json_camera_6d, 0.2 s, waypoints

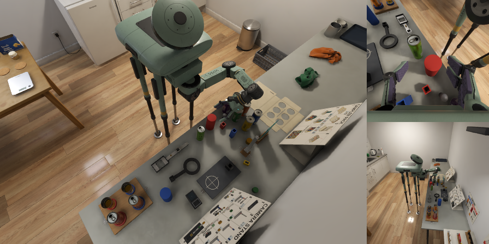R 224 -53 1154, -69 47 55, -18 -85 49, 88. Base. Camera 1167, -1 -50 -87
{"arm": {"position": [0.224, -0.053, 1.154], "rotation": [-0.702, -0.240, -0.670, -0.181, -0.850, 0.495], "gripper": 0.088}, "base": [0.000, 0.000, 0.000]}

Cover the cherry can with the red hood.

{"arm": {"position": [0.222, -0.060, 1.173], "rotation": [-0.705, -0.240, -0.668, -0.175, -0.853, 0.492], "gripper": 0.088}, "base": [0.000, 0.000, 0.000]}
